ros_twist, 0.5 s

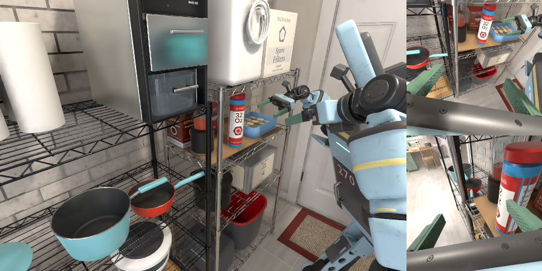R 282 -448 327, 88 36 -32, 42 -90 13, 110. L 334 47 456, 23 -83 -50, -97 -23 -5, 110. Camera 635 602 663, -3 -91 -41, -100 4 0

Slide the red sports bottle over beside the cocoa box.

right_twist: {linear: {x: 0.111, y: -0.106, z: -0.144}, angular: {x: 0.16, y: 0.11, z: -0.49}}
right_gripper: {position: 0.110}
left_twist: {linear: {x: 0.000, y: 0.000, z: 0.000}, angular: {x: 0.00, y: 0.00, z: 0.00}}
left_gripper: {position: 0.110}
